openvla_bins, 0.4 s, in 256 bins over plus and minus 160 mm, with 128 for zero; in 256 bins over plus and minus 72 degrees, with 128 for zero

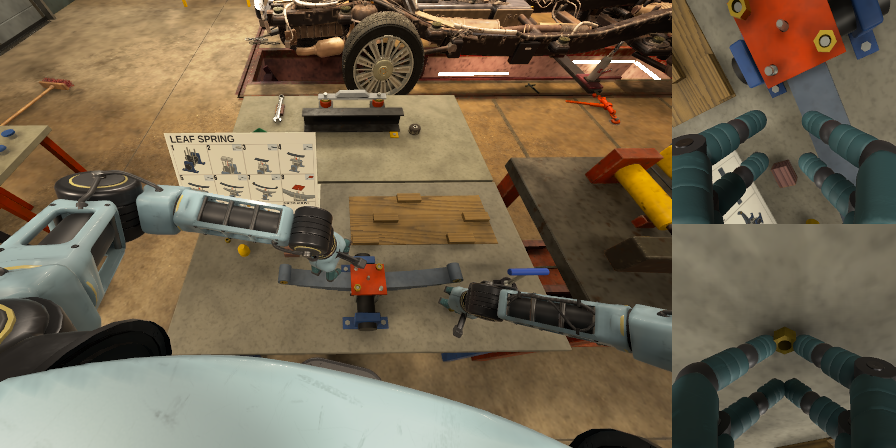R 353 232 749, 14 30 94, -88 -40 25, 11, tips 19 -13 130, 19 14 130, -19 7 128, -19 -6 127. L -3 90 627, 17 36 92, -43 87 -26, 25, tips 18 20 131, 19 -20 131, -19 -20 131, -19 20 131. Base. Head 12 57. Camera 774, 0 -54 -84

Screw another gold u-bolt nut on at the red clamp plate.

118 127 103 128 126 126 0 128 128 128 128 128 128 128 128 128 128 128 128 91 109 150 121 106 73 57 128 128 128 128 128 128 128 128 128 128 128 128 128 128 128 128 128
